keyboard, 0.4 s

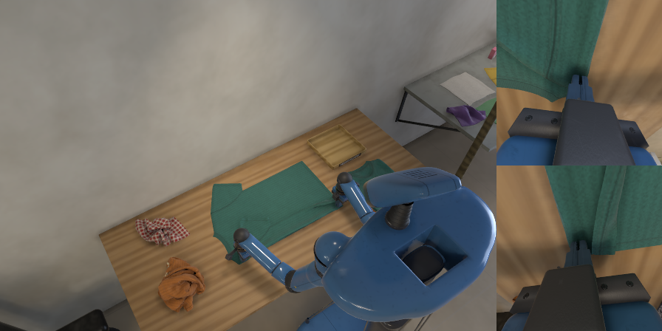R 434 1924 1318, 0 100 1, -52 -1 85, 4. L -87 1924 997, 0 100 0, 53 1 -85, 4. Base. Camera 2741, -2 77 64, 100 3 0

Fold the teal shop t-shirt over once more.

R> d10 s15 z3 L> d9 s15 z3
